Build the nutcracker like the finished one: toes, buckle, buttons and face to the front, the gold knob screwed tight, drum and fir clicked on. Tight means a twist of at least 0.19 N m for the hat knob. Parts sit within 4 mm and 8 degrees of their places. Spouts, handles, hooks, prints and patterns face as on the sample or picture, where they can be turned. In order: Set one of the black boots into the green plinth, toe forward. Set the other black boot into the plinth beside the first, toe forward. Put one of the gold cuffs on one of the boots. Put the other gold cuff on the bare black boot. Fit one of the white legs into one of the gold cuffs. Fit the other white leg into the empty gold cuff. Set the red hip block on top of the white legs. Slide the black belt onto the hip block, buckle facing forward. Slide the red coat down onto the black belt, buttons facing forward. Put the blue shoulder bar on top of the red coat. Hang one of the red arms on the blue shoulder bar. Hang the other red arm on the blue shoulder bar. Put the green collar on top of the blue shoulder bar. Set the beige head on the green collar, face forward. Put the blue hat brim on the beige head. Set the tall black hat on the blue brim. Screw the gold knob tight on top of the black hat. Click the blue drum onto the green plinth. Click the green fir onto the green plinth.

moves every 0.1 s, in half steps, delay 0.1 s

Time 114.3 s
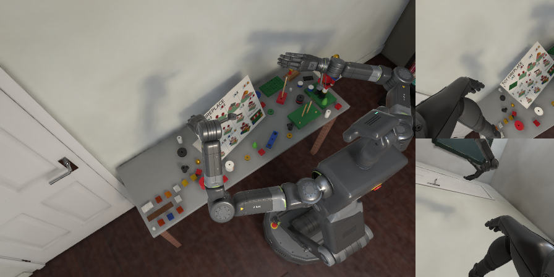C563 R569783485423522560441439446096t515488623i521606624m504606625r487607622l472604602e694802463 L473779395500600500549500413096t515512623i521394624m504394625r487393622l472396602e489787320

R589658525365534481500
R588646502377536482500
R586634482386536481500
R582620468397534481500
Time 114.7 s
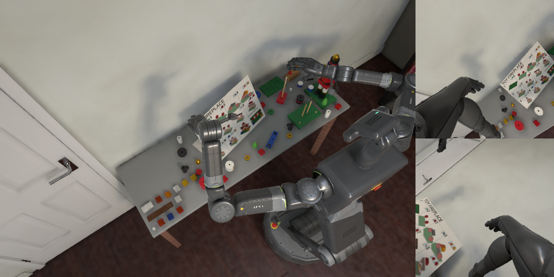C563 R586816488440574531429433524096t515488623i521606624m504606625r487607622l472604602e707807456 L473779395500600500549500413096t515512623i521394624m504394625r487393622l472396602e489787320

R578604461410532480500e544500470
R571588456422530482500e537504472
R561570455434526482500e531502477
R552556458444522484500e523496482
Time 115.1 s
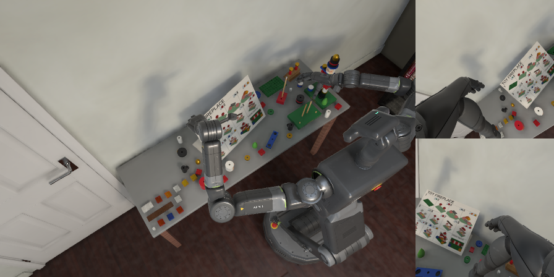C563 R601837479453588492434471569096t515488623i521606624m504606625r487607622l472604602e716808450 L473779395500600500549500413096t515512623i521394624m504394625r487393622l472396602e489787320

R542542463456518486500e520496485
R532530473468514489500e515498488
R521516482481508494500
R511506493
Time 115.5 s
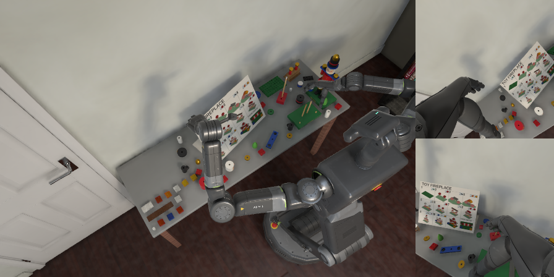C563 R609845472459587472441498581096t515488623i521606624m504606625r487607622l472604602e720807447 L473779395500600500549500413096t515512623i521394624m504394625r487393622l472396602e489787320

hold
hold
hold
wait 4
R518470502501494498500
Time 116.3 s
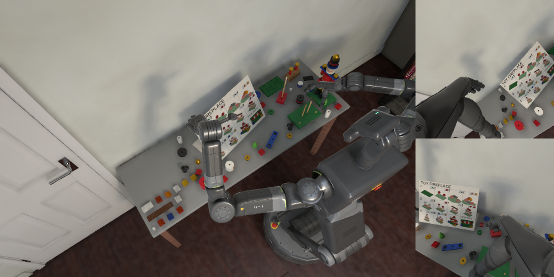C563 R610845471459587471442500581096t515488623i521606624m504606625r487607622l472604602e721807446 L473779395500600500549500413096t515512623i521394624m504394625r487393622l472396602e489787320

R536444506501488498500
R555418512500480500500
R566414511498474499500
R578414511498468499500
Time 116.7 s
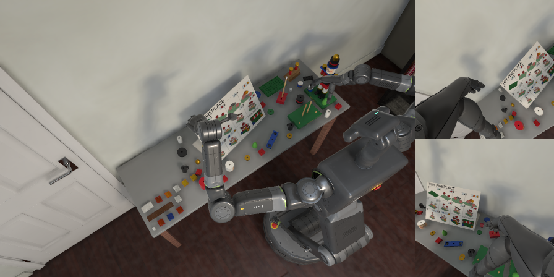C563 R617834473463587468434500576096t515488623i521606624m504606625r487607622l472604602e724803444 L473779395500600500549500413096t515512623i521394624m504394625r487393622l472396602e489787320

R583424511499466502500
R578446511499466502500
R568464510499468502500
R542482506498478499500
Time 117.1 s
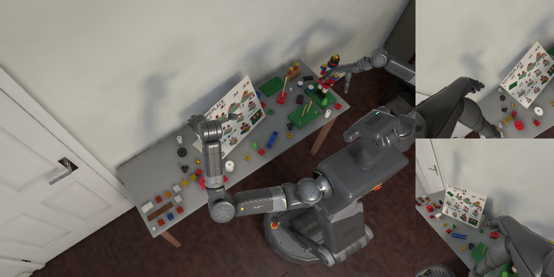C563 R633821475470587460420500559096t515488623i521606624m504606625r487607622l472604602e730797438 L474779395500600500549500413096t515512623i521394624m504394625r487393622l472396602e489787320

hold
hold
hold
R500500500
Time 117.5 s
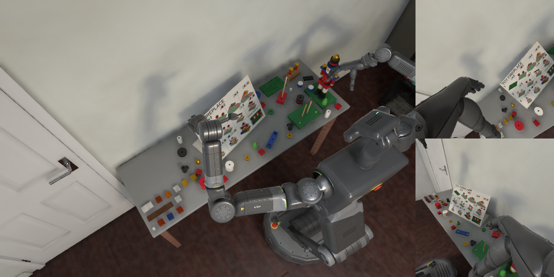C563 R637820475473586457416500554096t515488623i521606624m504606625r487607622l472604602e731796438 L474779395500600500549500413096t515512623i521394624m504394625r487393622l472396602e489787320

B503498501
B512492504
B526483508
B538474511
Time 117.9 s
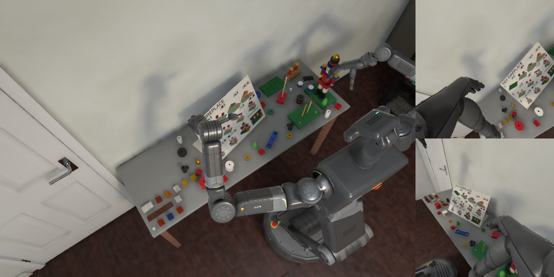C563 R636819477474587458415500553096t515488623i521606624m504606625r487607622l472604602e731796440 L473779395500600501550501413096t515512623i521394624m504394625r487393622l472396602e489787321

B546469513
B549467514
B548468514
R499494491502500501500 B540473512
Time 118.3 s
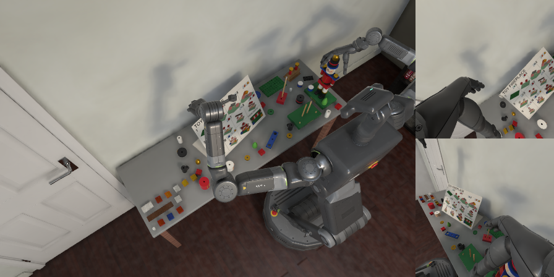C563 R633821503475586456413501550096t515488623i521606624m504606625r487607622l472604602e729796465 L474779416500600500553500415096t515512623i521394624m504394625r487393622l472396602e492787339

B528481508
B514491504
hold
L500498487
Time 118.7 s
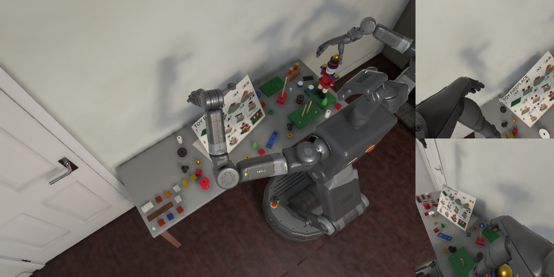C563 R631820516476586456412500548096t515488623i521606624m504606625r487607622l472604602e728796482 L474779425500600500554500416096t515512623i521394624m504394625r487393622l472396602e494787349

hold
hold
hold
hold
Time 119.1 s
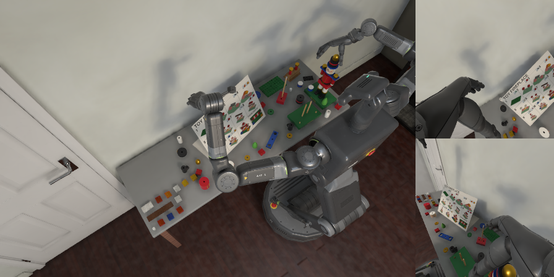C563 R631820513476587456412500548096t515488623i521606624m504606625r487607622l472604602e727796482 L474779422500600500554500416096t515512623i521394624m504394625r487393622l472396602e494787349

hold
hold
hold
hold
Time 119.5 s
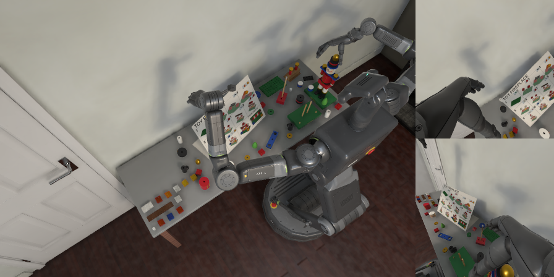C563 R631820514476586456412500548096t515488623i521606624m504606625r487607622l472604602e728796483 L474779423500600500554500416096t515512623i521394624m504394625r487393622l472396602e494787350

Li499500500m500510500r500504501
Li497500500m500534493r500524499l501512505
Li495500500m501555471r501558481l504543504
Li495500500m502550457r502561455l507563481
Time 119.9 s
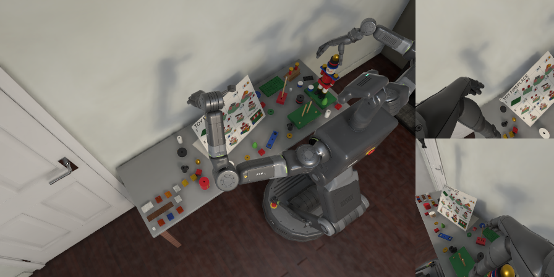C563 R631820514476587456412500548096t515488623i521606624m504606625r487607622l472604602e728796482 L474779423500600500554500416092t515512623i519394624m504416623r487408622l472402605e494787349

Lm502529460r503540449l506551455
Lm501509478l503524457
Lm500503492
Lm500500495l500500494
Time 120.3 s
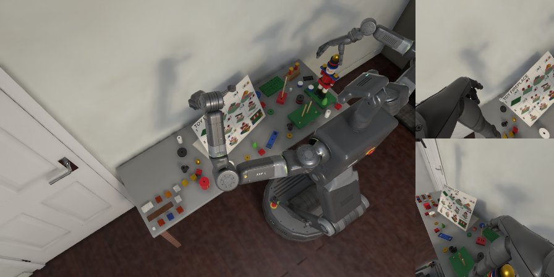C563 R631820514476587456412500548096t515488623i521606624m504606625r487607622l472604602e728796482 L474779423500600500554500416072t515512623i515395624m506456579r490460571l479462565e494787349

L497510503500496500500t500497501i500509502m500500496r500500496l500500496
L482540509501484496500t500491502i500515502
L468574515504472495500t500489501i500516501
L457596515506464494500t500488501i500512500
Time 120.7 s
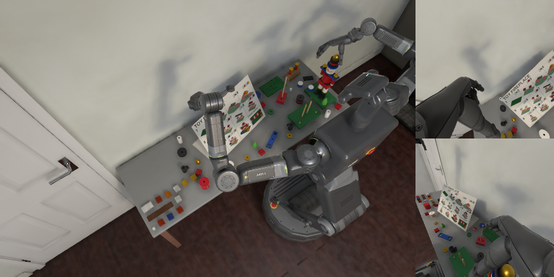C563 R631820514476587456412500548096t515488623i521606624m504606625r487607622l472604602e728796482 L472784424501600501560500420061t515507624i515406626m506456575r490460566l478461560e494788349

L454606512506460494500t500490500i500511500
L454610506508460494500t500490500i500511500
L456610500508460494500t500490500i500505500
L458610494511462493500t500490500i500504500
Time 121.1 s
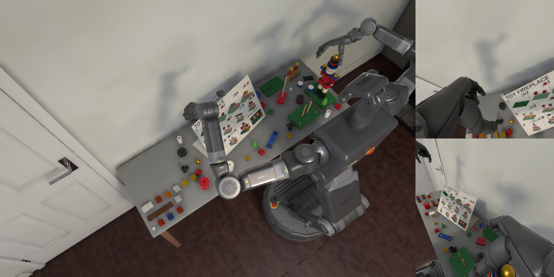C563 R631820514476587456413500548096t515488623i521606624m504606625r487607622l472604602e728796482 L463804427505600506578500438041t515494625i515420626m506456575r490460566l478461560e495793342

L458610492513462494500t500501500i500502500
L460610489513464494500t500490499i501515498m500500498r500499499l501499498
L460612487513464494500t500500499i500501500m501500500r500499500l501500500
L459608484515464494500t500497500
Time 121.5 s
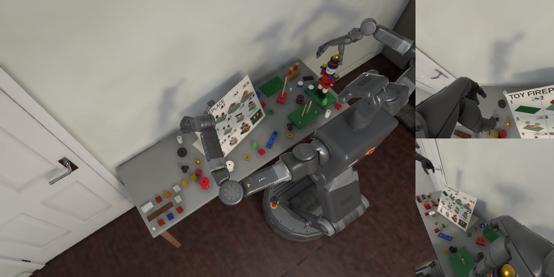C563 R631820514476587456413500548096t515488623i521606624m504606625r487607622l472604602e728796482 L455826425507599515592500460029t515486625i516428625m506456574r490460566l479461559e498795335

L460612482516464495500t500499500m500500501r500500501
L461610477518464497500
L461610472518466497500
L461606470520468498500
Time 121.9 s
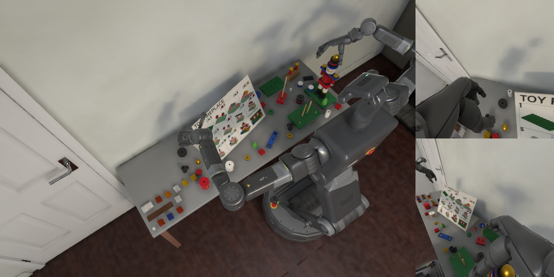C563 R631820514476587456413500548096t515488623i521606624m504606625r487607622l472604602e728796482 L447848422505596528599500483030t515484624i515423626m506456574r490460566l479461560e500796331

L462606468517470499500
L466608463517470499500
L469606460515472501500
L473606453515472501500
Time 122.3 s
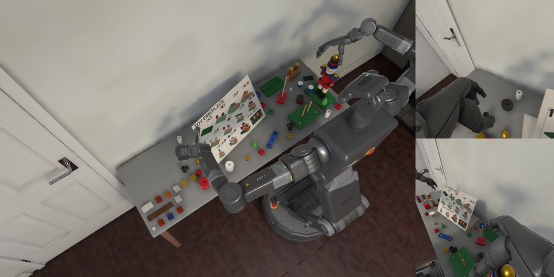C563 R631820514476587456413500548096t515488623i521606624m504606625r487607622l472604602e728796482 L439870415499592539600500503029t515484624i515423626m506456574r490460566l479461560e500799331

L478604451514474503500e499524510
L482600448512476502500
L484588453509478503500
L490576459508480503500
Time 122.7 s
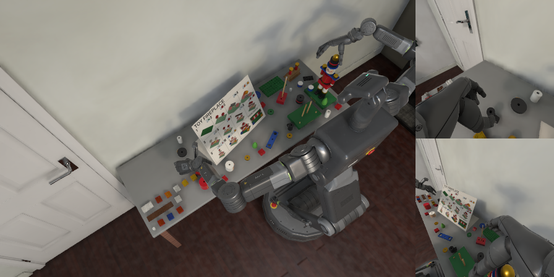C563 R631820514476587456413500548096t515488623i521606624m504606625r487607622l472604602e728796482 L434890406491588546598500519029t515484624i515423626m506456574r490460566l479461560e500805333

L494554468506484502500
L497526482504492501500
hold
hold
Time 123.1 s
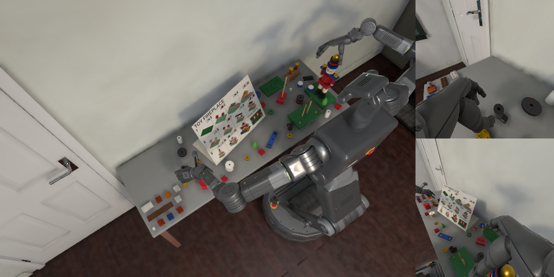C563 R631820514476587456413500548096t515488623i521606624m504606625r487607622l472604602e728796482 L433899400486586548596500528029t515484624i515423626m506456574r490460566l479461560e500810334

L501498503
hold
hold
L500498500
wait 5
L499496502
hold
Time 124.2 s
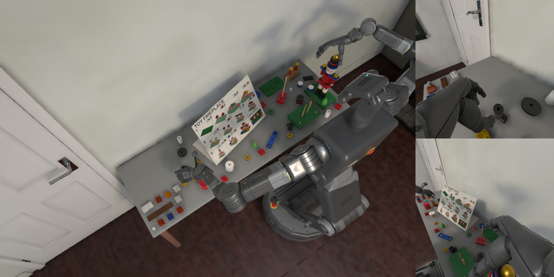C563 R631820514476587456412500548096t515488623i521606624m504606625r487607622l472604602e728796482 L433899401486586548596500528029t515484624i515423626m506456574r490460566l479461560e500810335

hold
hold
L499530516
L496558532
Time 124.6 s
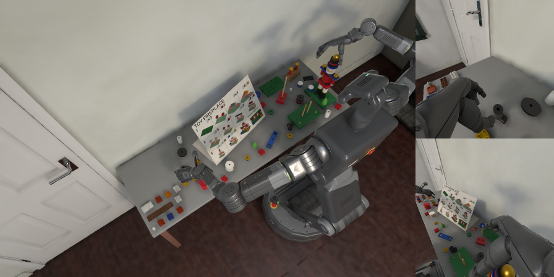C563 R631820514476587456412500548096t515488623i521606624m504606625r487607622l472604602e728796482 L433899401486586548596500528029t515484624i515423626m506456574r490460566l479461560e500810335

L496568539
L493548527t500497500i500503500
L496530518t500494500i500505500
L498520512i500505500
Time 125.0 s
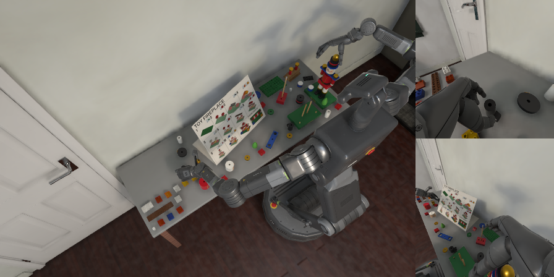C563 R631820514476587456413500548096t515488623i521606624m504606625r487607622l472604602e728796482 L432911407486587548596500527027t516483624i515424626m506456574r490460566l479461560e500820342

L498510506t500495500i500505500
L499504504t500496500i500505500
Lt499496500i499505500
Lt499496500i499506500
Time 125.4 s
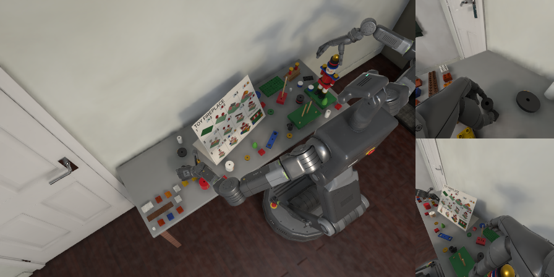C563 R631820514476587456412500548096t515488623i521606624m504606625r487607622l472604602e728796482 L431913408486587548596500527018t516477624i515430626m506456574r490460566l479461560e501823345

Lt500496500i500506500
Lt500498499i500504499
Lt501492498i502508498m500500498r500500498l500499498
Lt501487497i502513496m500500497r500500497l500500497
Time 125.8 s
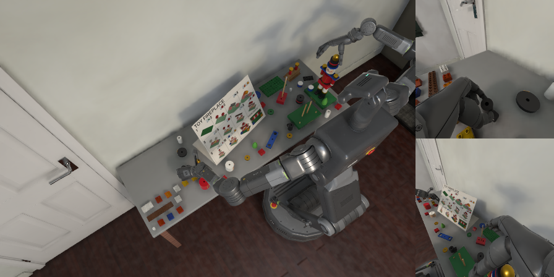C563 R631820514476587456412500548096t515488623i521606624m504606625r487607622l472604602e728796482 L431913408486586548596500528016t515476624i515433626m506456574r490460566l479461560e501823345

Lt501485496i502514496l501500497
L508488501498500499500t501487497i501512497m500500497r500500497l501500497
L521468501496502499500t501492498i501507498m500500497r500500497
L543450504492504497500t501494499i501506499m500500497l500500498
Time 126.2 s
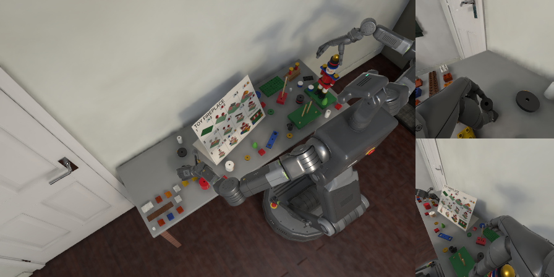C563 R631820514476587456412500548096t515488623i521606624m504606625r487607622l472604602e728796482 L432912408486587548596500528014t515474624i515434625m506456571r490460563l479461556e501823345

L570442506490508499500m500500497r500500497l500500498
L594442510486510497500t501492498i501508498m500500497l500500498e495442465
L606446512484512497500t500490498i501510497m500500497r500500497l500499498
L610450518485514495500t500489498i501511497m500500497r499499498l500499498
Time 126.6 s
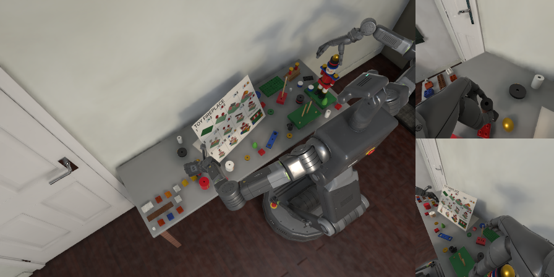C563 R631820514476587456412500548096t515488623i521606624m504606625r487607622l472604602e728796482 L446901409490590542597501523015t515475624i515433626m506456567r491460560l479461554e500813338

L611454520487516496500t501487497i502512497m500500497r499499498
L610456524489518496500t501486497i502513497m500499498l500499498
L611458528488520498500t502485496i502514496m500499498r500499498
L611460533490522499500l500499499
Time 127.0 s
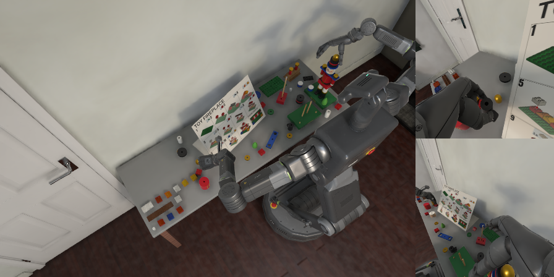C563 R631820514476587456412500548096t515488623i521606624m504606625r487607622l472604602e728796482 L468893413496594534599500512014t515474624i516434625m506456564r490459557l479459552e500807333

L609462538494524500500r500499499
L606464544496526499500r500498499
L604464549499528497500
L600466554503530499500
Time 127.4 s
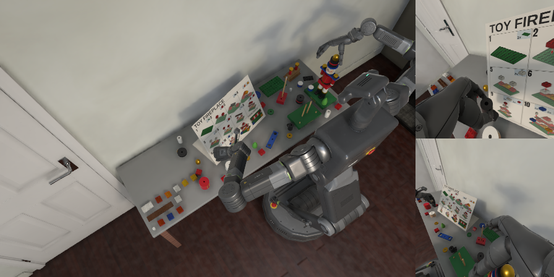C563 R631820514476587456412500548096t515488623i521606624m504606625r487607622l472604602e728796482 L489886421501595530600500496014t516474624i515434625m506455563r490457556l478459551e500808334

L597468562504532499500t500491498i501510498e493526534
L594472567507534498500t500494499i501506499e491526539
L592474571509536497500m500500501r500501501l500500501
L592478571510538495500t500494499i501507498m500500502
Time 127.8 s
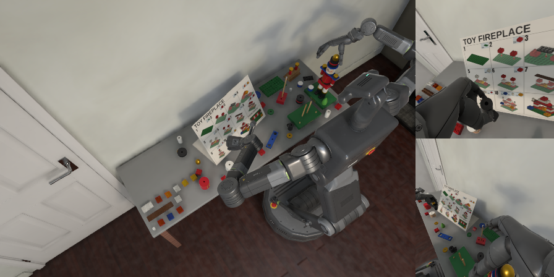C563 R631820514476587456412500548096t515488623i521606624m504606625r487607622l472604602e728796482 L508880433508594532597500475015t516474624i515433626m506455563r490457556l478459551e498812340

L590480572510540495500r500501502
L587484575510540495500
L587486575510540495500
L587490575509540492500e502530564
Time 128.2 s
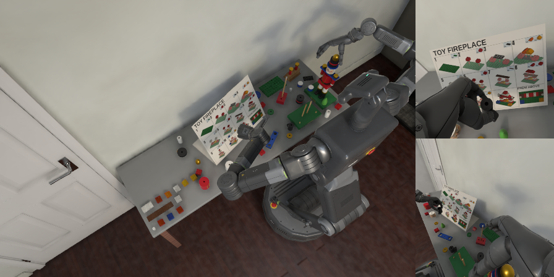C563 R631820514476587456412500548096t515488623i521606624m504606625r487607622l472604602e728796482 L527876448520592534587500450016t515475624i515433625m506455564r490458558l478459552e498820350

L587494573508542494500e503526568
L588498571506542494500t500492498e506526571
L591502568506540494500t500491498i501509498r500500499e511528573
L594504565506540494500t501489498i501510498m500500499r500499499e515526577
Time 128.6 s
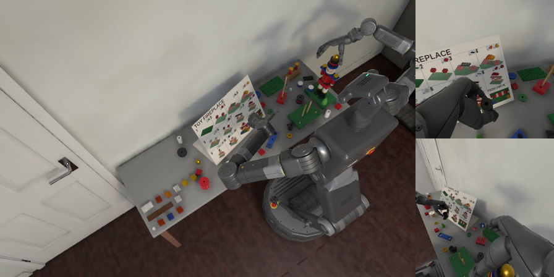C563 R631820514476587456412500548096t515488623i521606624m504606625r487607622l472604602e728796482 L544875462533589531569500428015t515474624i515433625m506455564r490458558l478459552e499826363

L597506562506540494500t501488497i501512497l501500499
L599510558504540495500t501487497i502513497r499499499
L602508555502540494500t501486496i502515496m500500499
L606508550502538494500e532514589
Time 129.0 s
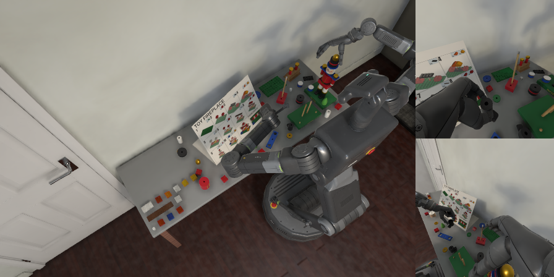C563 R631820514476587456412500548096t515488623i521606624m504606625r487607622l472604602e728796482 L564877474544587523547500412015t515474624i515433625m506455564r490457557l479459551e502831379

L609504547501536496500e536508590
L611498541501534498500e542506590
L613490535501532498500e546502589
L610482530502528501500e549498586
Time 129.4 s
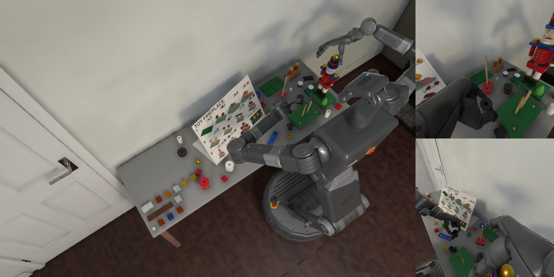C563 R631820514476586456412500548096t515488623i521606624m504606625r487607622l472604602e728796482 L586878483550586512524499403014t515474624i515434625m506455563r489457556l478459551e509833396

L605476526501526503500e552492585
L596470523501522503500e551488576
L577474517499516502500t501491498i502510497r500500499e543488561
L550482508500510500500t500494499i501507498e529490539
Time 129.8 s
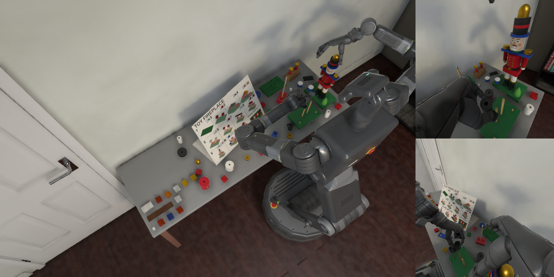C563 R631820514476586456412500548096t515488623i521606624m504606625r487607622l472604602e727796483 L606874489550587504508500400014t515474624i515434625m506455563r489457556l478459551e519832413

L522490503m500500501r500500501l500500501e515496520
hold
L499496497i501506499m500500502
hold
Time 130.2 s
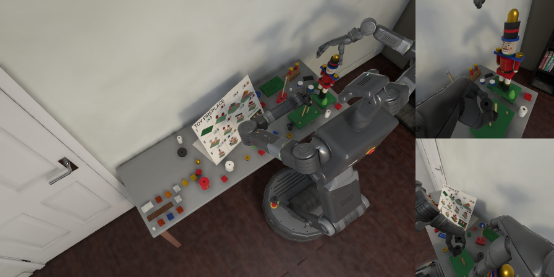C563 R631820514476586456412500548096t515488623i521606624m504606625r487607622l472604602e727796483 L611872490550587502504500400015t515475624i515434625m506455564r490457557l478459552e523831418

hold
L499498497
hold
hold
hold
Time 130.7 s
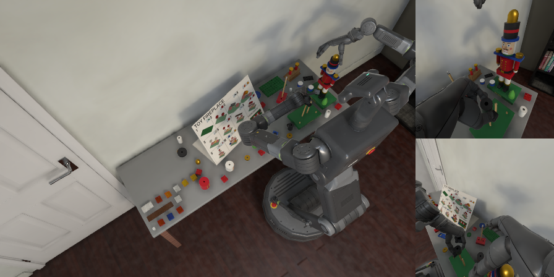C563 R631820514476586456413500548096t515488623i521606624m504606625r487607622l472604602e727796483 L611872490550586502504500400015t515474624i515433625m507455565r490457557l478459552e523831418

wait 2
L499498497
hold
L497498495
hold
L499498497
hold
